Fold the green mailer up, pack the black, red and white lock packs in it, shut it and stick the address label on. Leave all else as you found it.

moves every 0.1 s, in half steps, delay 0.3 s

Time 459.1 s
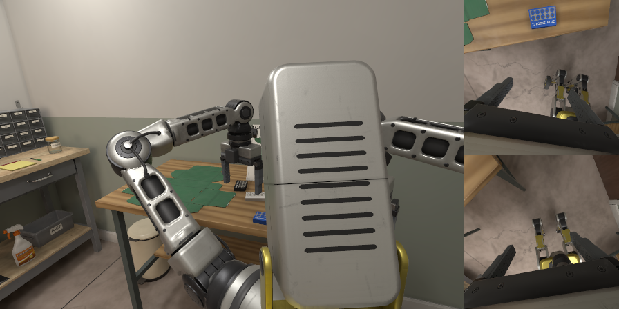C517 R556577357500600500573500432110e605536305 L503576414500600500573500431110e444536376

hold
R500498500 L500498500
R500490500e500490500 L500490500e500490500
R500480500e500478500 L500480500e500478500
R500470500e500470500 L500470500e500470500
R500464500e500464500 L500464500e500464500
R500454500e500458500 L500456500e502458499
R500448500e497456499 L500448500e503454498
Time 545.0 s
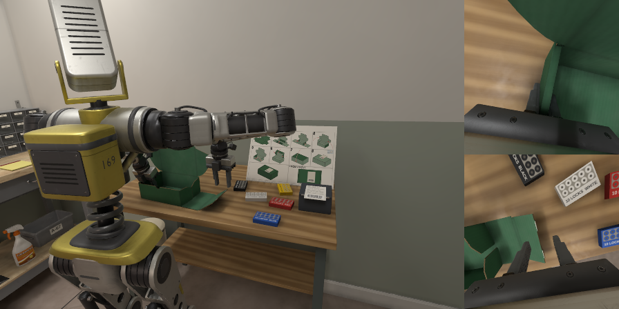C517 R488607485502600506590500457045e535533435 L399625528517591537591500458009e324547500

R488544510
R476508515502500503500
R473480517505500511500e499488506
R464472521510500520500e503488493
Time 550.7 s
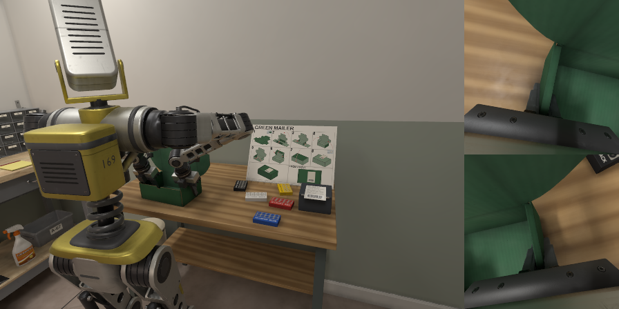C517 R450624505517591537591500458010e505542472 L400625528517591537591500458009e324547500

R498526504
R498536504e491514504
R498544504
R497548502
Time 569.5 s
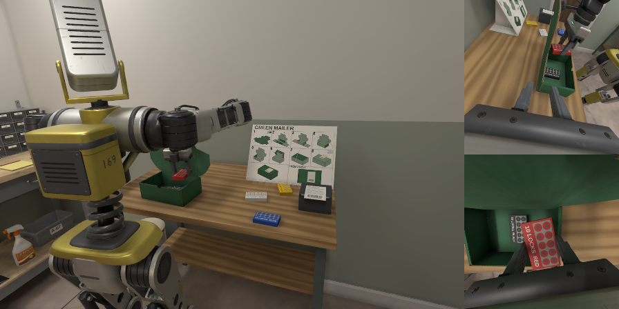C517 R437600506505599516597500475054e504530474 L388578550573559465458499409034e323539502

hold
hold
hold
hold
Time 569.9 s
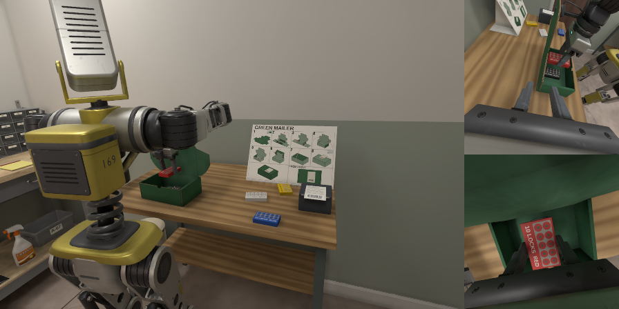C517 R423600515508599515590500457054e486532482 L388578550573559465458499409034e323539502

hold
hold
R501536502
R500574500
R502588499
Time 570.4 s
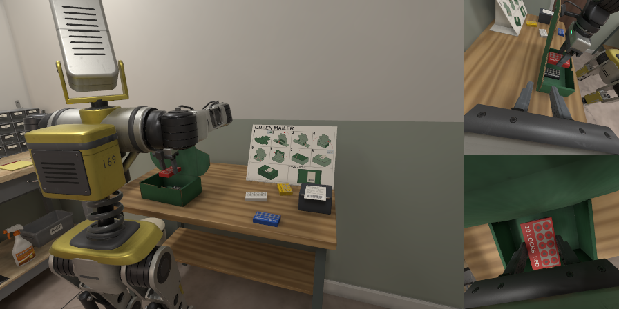C517 R424600515507599516590500457054e487532482 L388577550573559465458499409034e323539502

R502580499
R500560500
R499536498e488516500
R499516498
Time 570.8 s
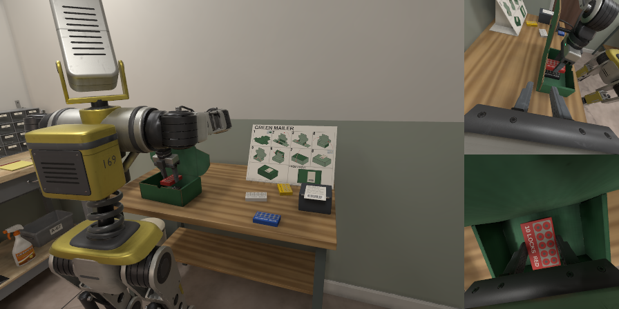C517 R424613515507599516590500457054e485540482 L388578550573559465458499409034e323539502

hold
hold
hold
R500502500499500498528
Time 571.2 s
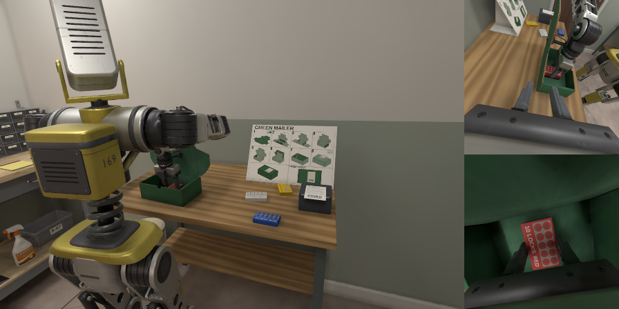C517 R424622515507598516591500458054e484544482 L388577550573559465458499409034e323539502

hold
hold
hold
R500474500
R500434500
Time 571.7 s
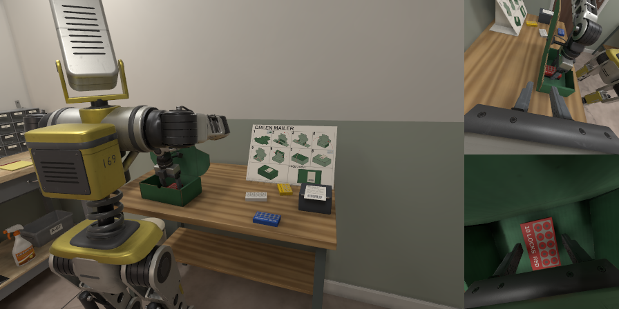C517 R424622515508599515591500458082e483544482 L388578550573559465458499409034e323539502

R508408497500502500500
R521406489500504500500e533446496
R541424479500514500500e545452488
R562450467500526500500e561464477
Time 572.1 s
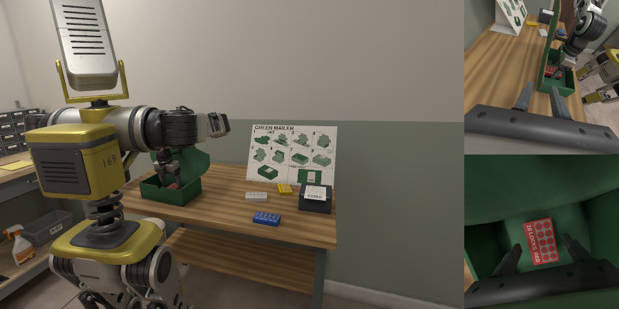C517 R424618515508599515591500458082e485541482 L388578550573559465458499409034e323539502

R578470459500534500500
R587478454500536500500
R590482452497536499500
R590482452497536499500
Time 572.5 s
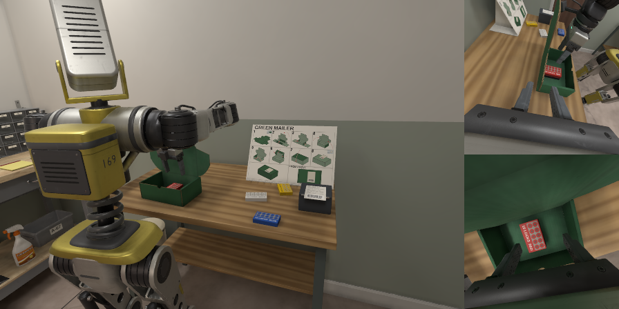C517 R432599510509598515586500448082e495531479 L388578550573559465458499409034e323539502

R591484453500536500500e570488439
R593488457499536498500e568488432
R594496466499536498500e563496428
R596508479499536498500e555504429
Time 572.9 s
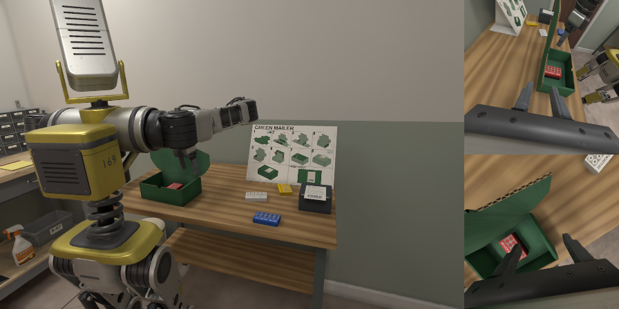C517 R452594500512599512568500427082e512529468 L388577550573559465458499409034e323539502

R597520492500534500500e547510429
R598526501500534500500e539512435
R599530506499536498500e529512446
R598532508499534498500e522508453
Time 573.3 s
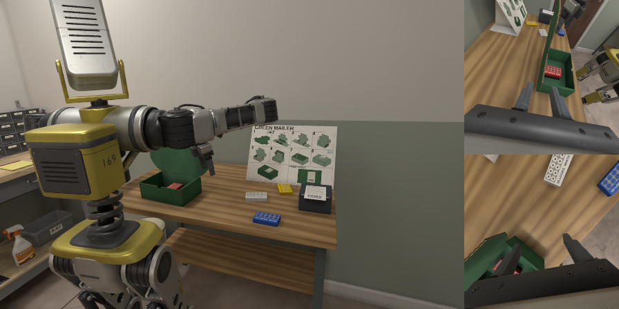C517 R473593493515598508546500411082e526528452 L388577550573559465458499409034e323539502

R596532509500534500500
R598530508500534500500
R597530507500534500500
R597530507502534499500
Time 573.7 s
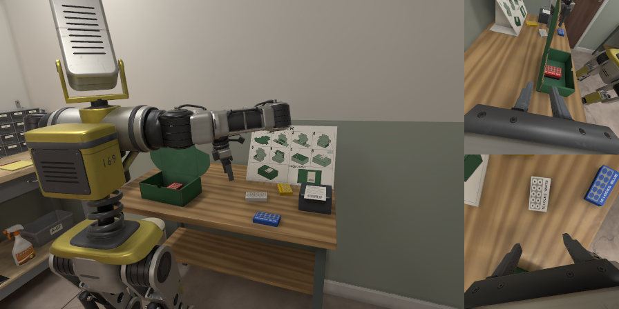C517 R494600493517598503521500402082e533530440 L388577550573559465458499409034e323539502

R574524507502526499500
R535510503499512498500
hold
hold
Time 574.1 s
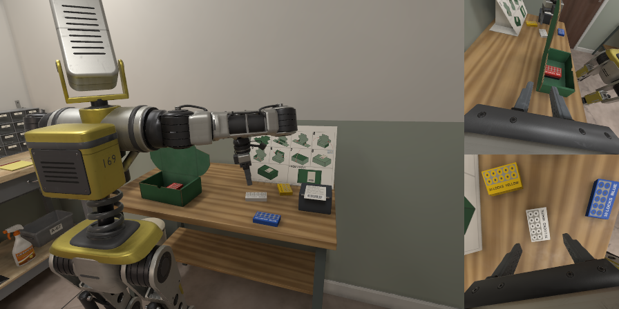C517 R516606495517599499495500400082e535533432 L388577550573559465458499409034e323539502

hold
hold
hold
hold
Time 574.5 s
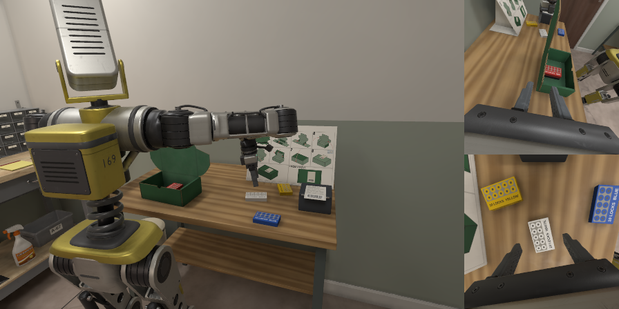C517 R520608495517598498489499401082e536533432 L388577550573559465458499409034e323539502

R499532503
R500562504e493516519
R501572502e494518516
R501566502e492522517
R500552500e495518510
R500536500e495510510
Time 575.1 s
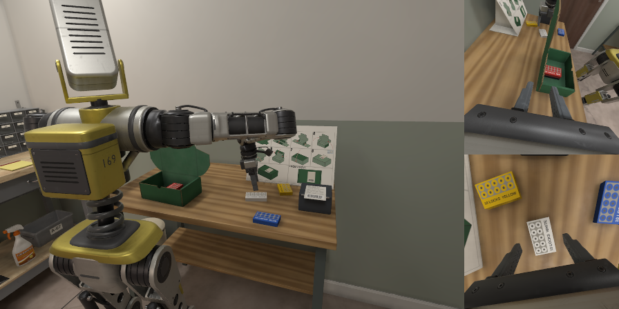C517 R520614496517598497490499401082e535535434 L388577550573559465458499409034e323539502

R500518500
hold
R500500500
hold
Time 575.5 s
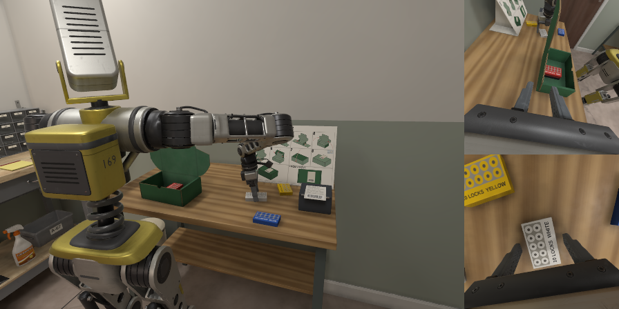C517 R520626496517598497490499401082e533539437 L388577550573559465458499409034e323539502

R500500500500500500469
hold
hold
R500500500500500500493
hold
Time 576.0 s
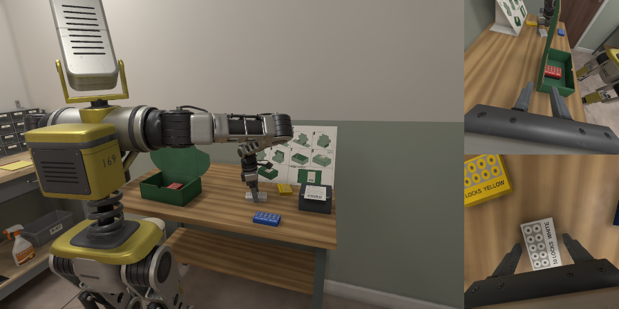C517 R520627496517598498489499401077e533539438 L388577550573559465458499409034e323539502

hold
R500456500
R497414499
R483402496501496502500
R465416494500492500500
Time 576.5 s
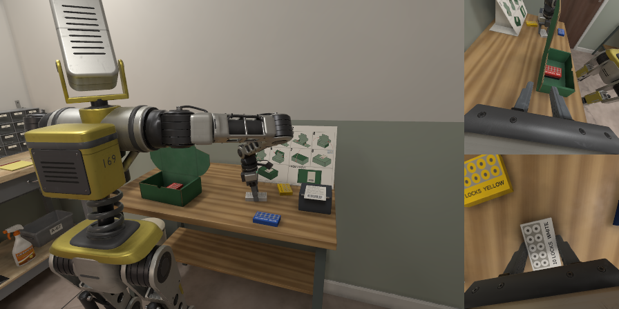C517 R520627496517598498489499401054e533539438 L388577550573559465458499409034e323539502

R441442490500480500500
R418464486498470501500
R407478484498466501500e491490527
R401484483500466500500e488488536
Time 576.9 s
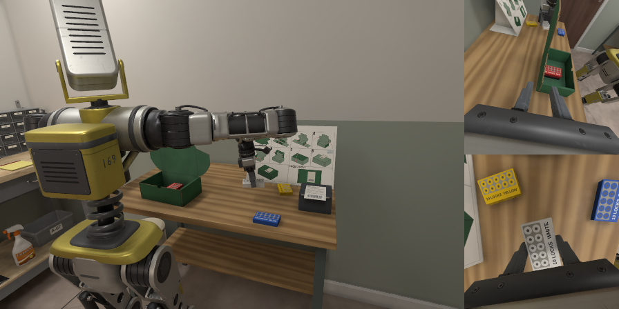C517 R517608495517598499493500400054e535533433 L388577550573559465457499409034e323539502

R401486483500466500500
R401486483500466500500
R400486485498466501500
R400486488498466501500
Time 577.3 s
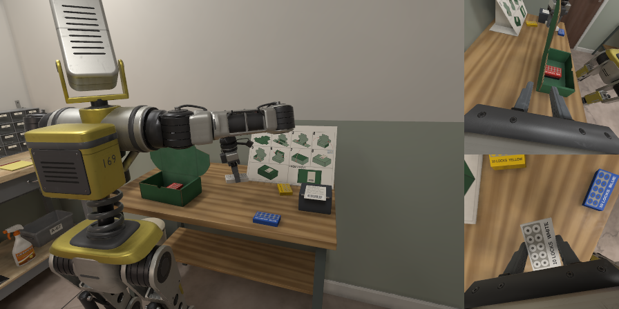C517 R497602492517598503517500401054e534531437 L388578550573559465457499409034e323539502

R401490502500464500500e457494573
R404494517500464500500e444494576
R407498533500464500500e437498576
R409502547499466503500e430504569
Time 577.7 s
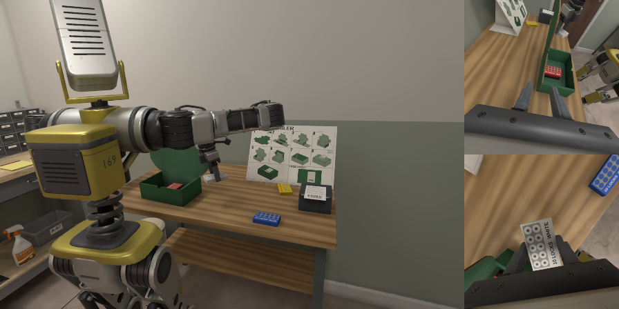C517 R475599489516598507542500409054e528531450 L388577550573559465458499409034e323539502

R411504554499466503500e428506563
R414506555501464502500e429504555
R412506556503464501500
R414504558501466502500
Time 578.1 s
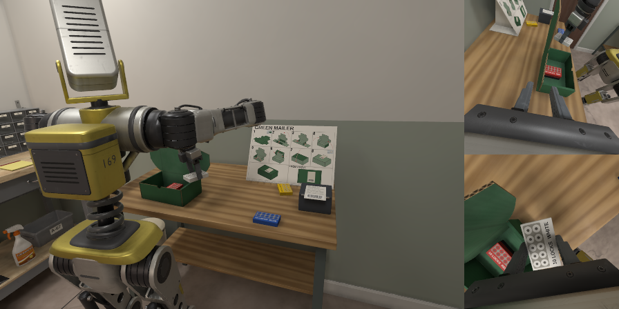C517 R454598495514598511565499424054e514530467 L388578550573559465458499409034e323539502

R412504556501466502500
R419504552500468500500
R452502533502480499500
R486500511
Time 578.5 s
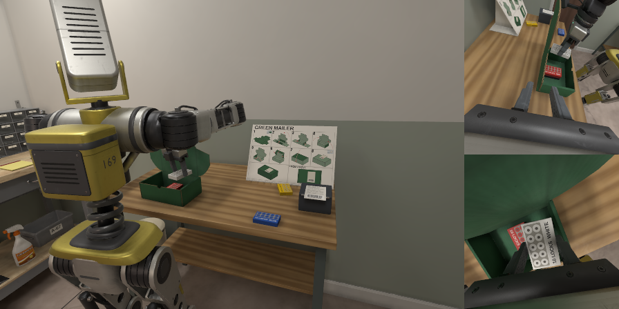C517 R435599508510599514583500444054e497532478 L388577550573559465458499409034e323539502

hold
hold
R500500500
hold
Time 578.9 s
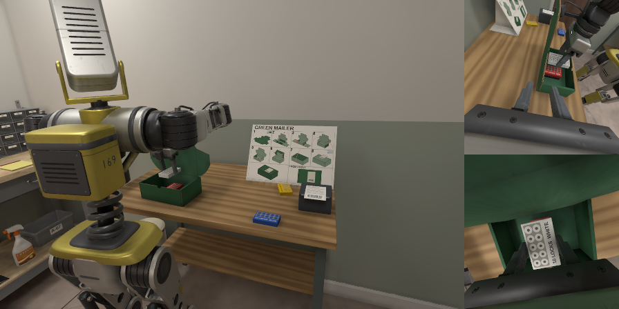C517 R424600515508598515591499457054e486533482 L388578550573559465458499409034e323539502

hold
R500528500
R500556500e493526500
R500568500e494528499
R500564500
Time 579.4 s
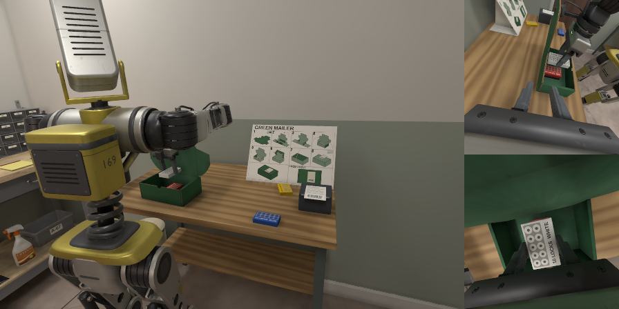C517 R424600515508598516590500457054e487533482 L388577550573559465458499409034e323540502

R502550499
R503530501
R500516500
hold
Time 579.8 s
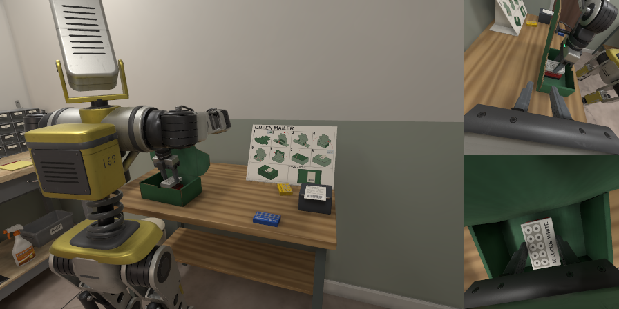C517 R424613515508598516590500457054e485540482 L388578550573559465457499409034e323539502

hold
R500506500500500500520
hold
hold
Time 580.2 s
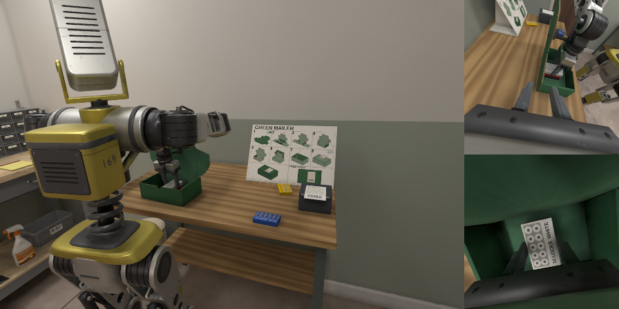C517 R424617515508598516590500457054e484542482 L388577550573559465457499409034e323539502

R500498500
R500490500
R500456500
R500420500500498500500
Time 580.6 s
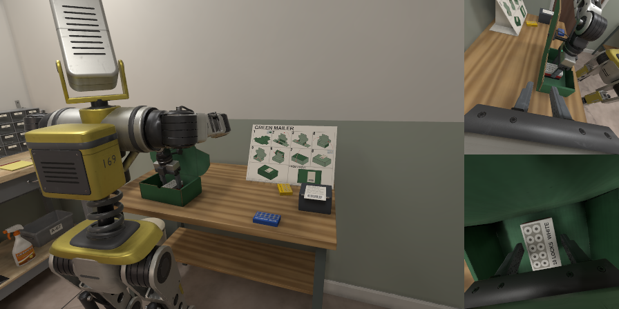C517 R424618515508598516590500457074e484542482 L388578550573559465458499409034e323539502

R507410496498492501500e521446499
R513420491498486501500
R519436488500476500500
R521450484499468498500
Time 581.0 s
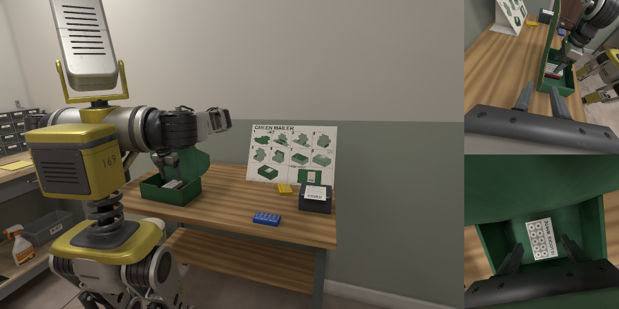C517 R424606515507598516591500459074e486538482 L388577550573559465458499409034e323539502

R522454483497466499500
R524456482497464499500
R526456481497464499500
R527456483497466499500
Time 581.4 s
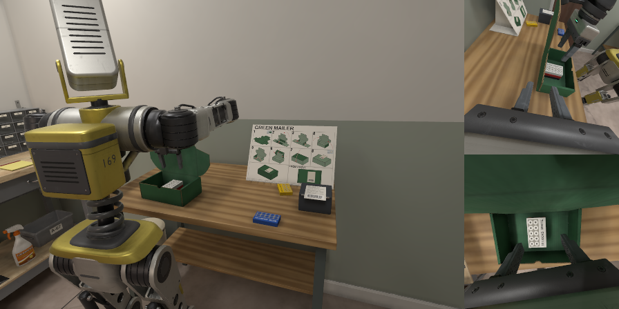C517 R428592512504599517597500477074e493529480 L388577550573559465458499409034e323539502

R524456482497466499500
R524456482497464499500
R526458481497464499500
R527458483497464499500e532478475
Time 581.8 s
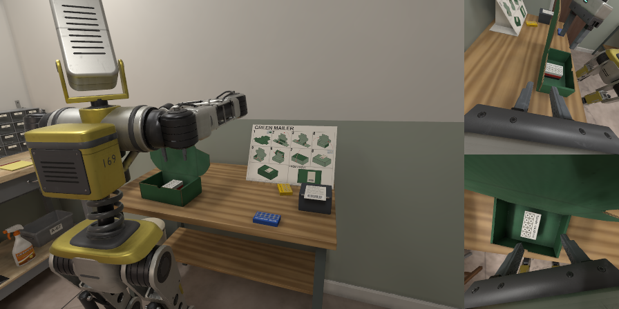C517 R434582508500599516600499504074e501524476 L388577550573559465458499409034e323539502

R527462487497464499500e529478474
R530466491499466498500
R533474496499466498500
R536480501497464499500
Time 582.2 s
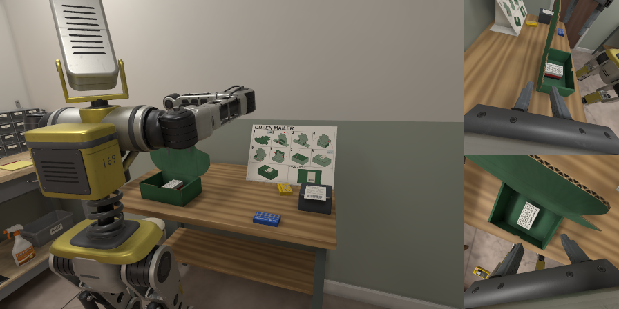C517 R440573504496599513595499532074e508520470 L388577550573559465458499409034e323539502

R540490507497464499500
R542496514497464499500
R545502519497464499500
R547506522500464500500
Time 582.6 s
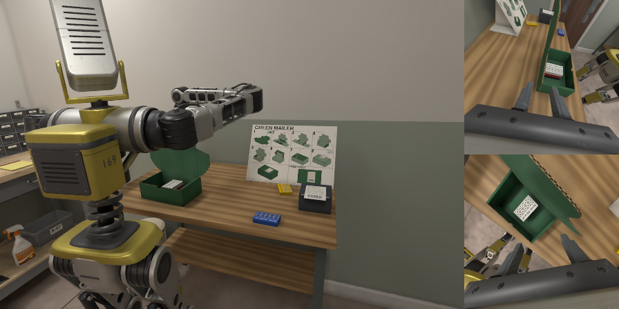C517 R447568503494599511583499556074e514518465 L388577550573559465458499409034e323539502

R548510524500466500500
R548510524499466498500
R547508525499464498500
R546508523499466498500
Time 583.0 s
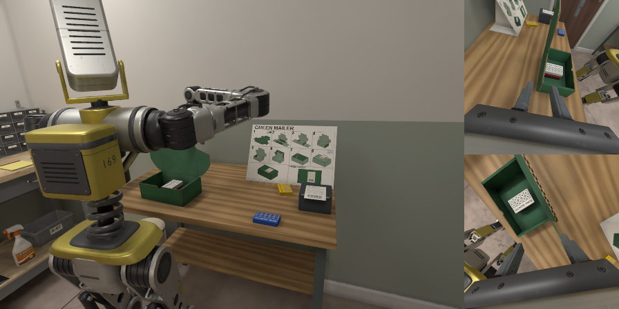C517 R457568507491599508564500576074e519521460 L388577550573559465458499409034e323539502

R529506515500480500500
R509502503500492500500
R500500500
hold
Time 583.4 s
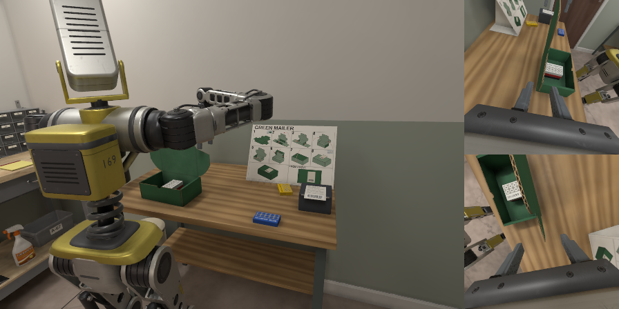C517 R467570512490599504544501590074e522524458 L388577550573559465458499409034e323539502

hold
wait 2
R498522501500502500460e502504499 L515512490500498500496
R497544502500502500460e499514503 L531526482
R496554500500500500468e499520503 L539532480
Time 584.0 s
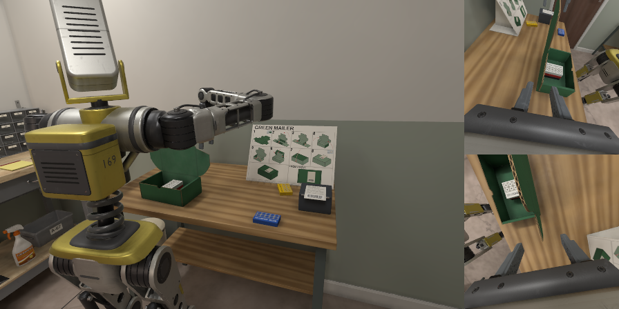C517 R468570513490599504542501591074e522524458 L388577550573559465458499409034e323539502

R494554502e498518504 L540532481
R494552502 L538530481
R497548502 L534528483
R498530501 L522516490499498498500
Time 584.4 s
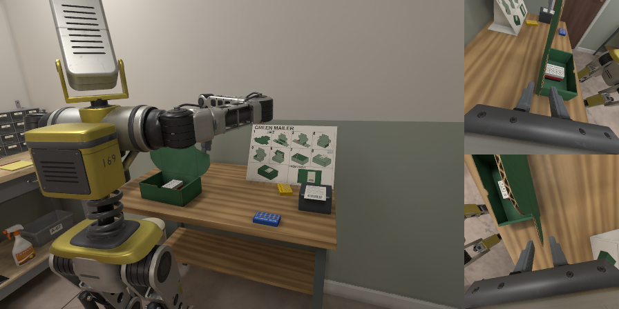C517 R467578513490599504543501590030e522526458 L394582547573559466458499409030e323541501

L508506497
L500500500500500500500
hold
R500500500500500500470 L500500500500500500470
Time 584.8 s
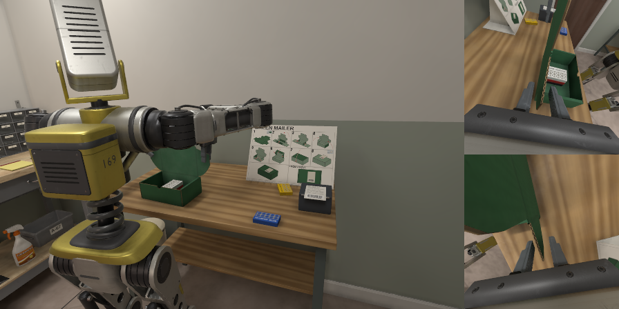C517 R466588513490599504543501590030e521530459 L401588544573559466459499409030e324544501

hold
hold
hold
hold
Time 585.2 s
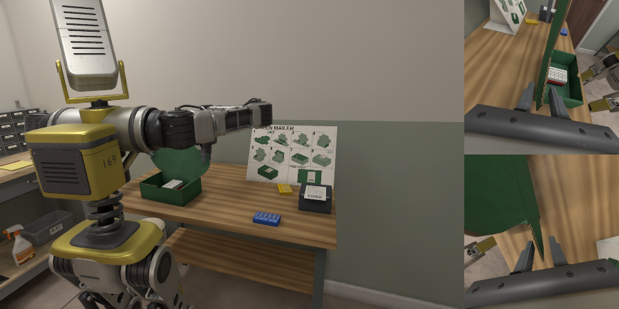C517 R466588513490599504543501590030e521530459 L401588544573559466459499409015e324545501

hold
hold
hold
R499500498500504500500 L500500500500498500500
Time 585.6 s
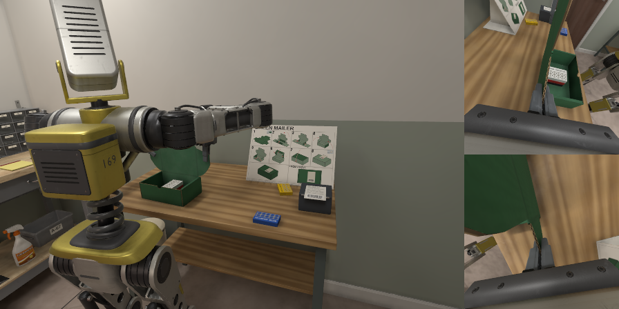C517 R466588513490599504543501590002e521530459 L401588544574559466459499409002e324545501

R497500495500516500500 L498500497500486500500
R495500489500528500500 L496500493500472500500e449492473
R491500487500536500500 L496500491500464500500e441486467
R491500487500538500500 L498500489500462500500
R490500488500538500500 L498500489500462500500
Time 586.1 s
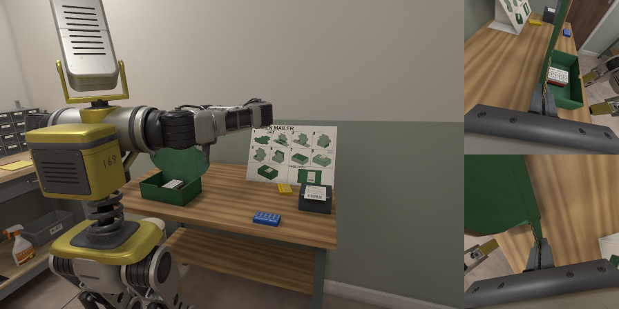C517 R466588512491599505550501587002e521530459 L400588543576559472466499406002e322545500

R488500489498538501500 L499500491498462501500
R486500490498538501500 L499500491499462503500
R486500490500538500500 L499502491499462503500
R485500491499538498500 L501502490501462502500
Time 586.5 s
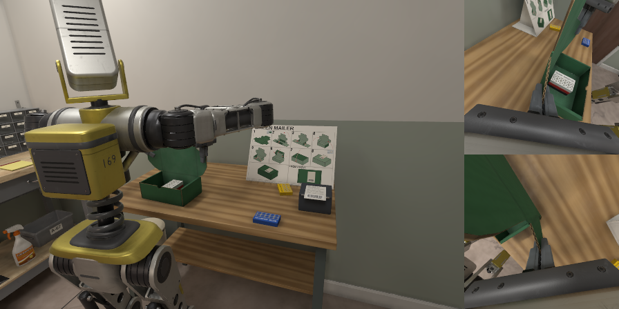C517 R463588509493599507572500569002e522530458 L400588541581559495494499400002e309542492

R486500493499538498500 L501502490499464503500
R487500494498534501500 L502502492499468503500e493464497
R490500495500528500500 L501502494499472503500
R491500497499526498500e492494510 L501504494498474501500
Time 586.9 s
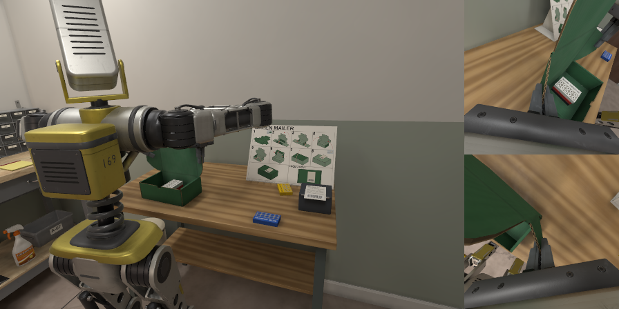C517 R460588507495599509589500546002e521530459 L400587539579559519523500403002e302539486

R489500498499526498500e492492510 L503504493498476501500e499498498
R489500498498526501500e492496510 L503504493497476502500
R489500498500526500500 L503504493498474501500
R485502495503530498500 L503506491503470501500
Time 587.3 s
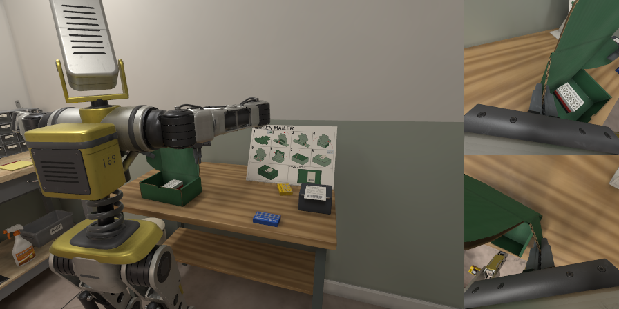C517 R458587506497599510597500525002e520530461 L401587537573559535543499410002e301532485

R481504493509534496500 L503508486506466498500
R481506493509534496500 L503508486507464496500
R482506495512534497500 L503508486508466495500
R481508493514534496500 L503510486510468494500
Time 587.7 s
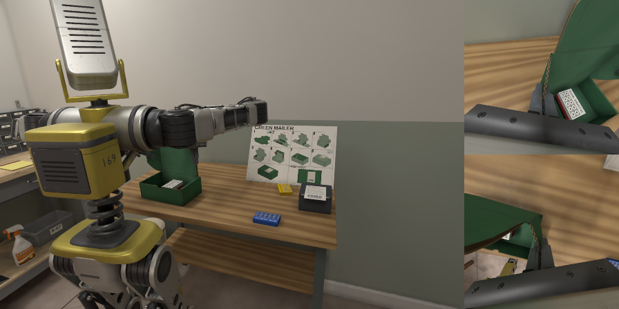C517 R455588506500599512600499503002e518529463 L401587535565557551561501421002e300538484

R481510493517532496500 L501510487513468491500
R483512492518528495500 L500512486514470489500
R482514490520526494500e476500522 L499514484516472488500
R484516489525524494500 L499516484519476485500
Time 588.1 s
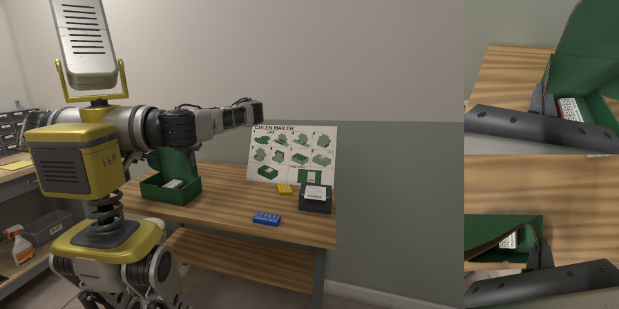C517 R451589504507598520598498480002e515530466 L402588532554549568578503437002e302549483

R485520488526520493500 L496518483521482484500e521550484
R489522486530510491500 L492520484525490484500e509536477
R492526484530502488500 L489522483529496486500
R493526485529500486500 L490522485527498487500
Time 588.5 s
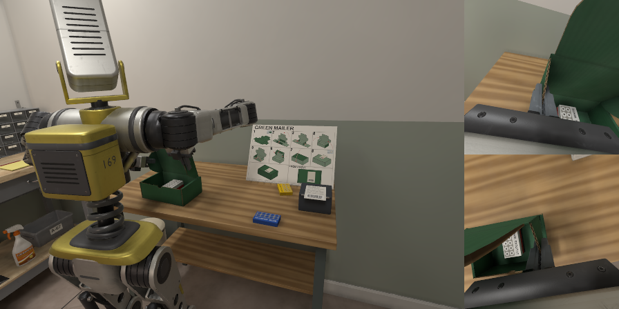C517 R447592502517591537591499459002e509531470 L402591528541530586590500456002e307563481

R494524487527500487500 L491520487526498488500
R496522491524500489500 L494520490522498490500
R496518493519500493500 L495516492519498493500
R498510497509500496500 L497510495509498496500
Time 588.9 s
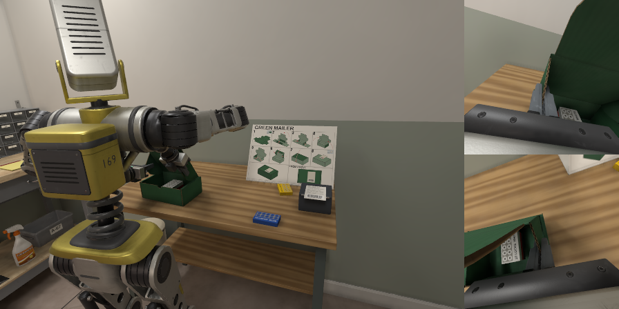C517 R445597499527578556590501457002e501536475 L400595525542505591591498458002e308570476

hold
R500502500500500500500
hold
hold
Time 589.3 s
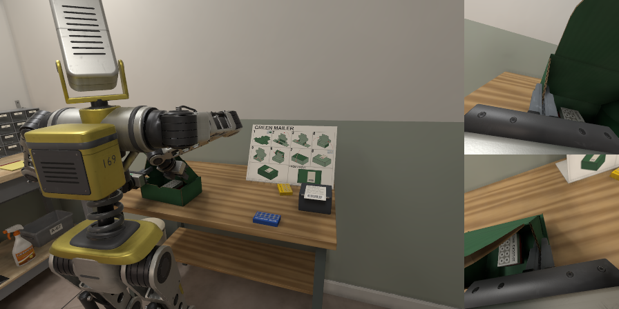C517 R445600498531569565590501457002e495540478 L400597523541492591591498459002e310575473

R500500500498500501540
R500500500498500501540
R500502500500500500540
R500500500500500500521
hold
